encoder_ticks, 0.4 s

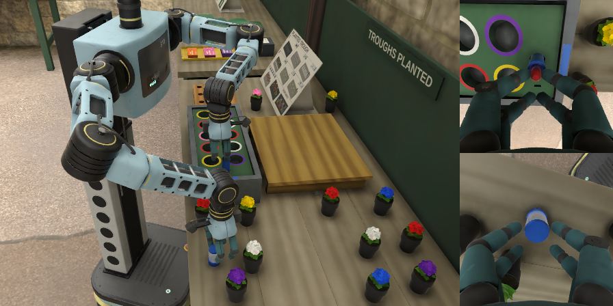R joints 93 66 -123 105 -98 60 92, 424 -330 46, 0 0 -100, -62 79 0, 37, tips 19 -26 131, 19 27 131, -19 27 131, -19 -27 131. L joints 88 4 -97 100 -93 85 31, 340 -74 161, 0 3 -100, 40 -92 -2, 13, tips 18 14 131, 19 -15 131, -19 -8 130, -19 8 130. Torso joints 743. Base. Camera 620 -992 862, -21 78 -59, 96 28 2
3104,2800,646,3240,938,2730,3097,37,19,-26,131,19,27,131,-19,27,131,-19,-27,131,3053,2088,943,3187,989,3012,2396,13,18,14,131,19,-15,131,-19,-8,130,-19,8,130,743,0,0,2048

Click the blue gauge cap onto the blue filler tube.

3076,2785,645,3221,927,2702,3101,20,19,-16,131,19,19,131,-19,19,131,-19,-19,131,3088,2128,981,3229,1030,3047,2405,24,18,20,131,19,-20,131,-19,-20,131,-19,20,131,743,0,0,2048
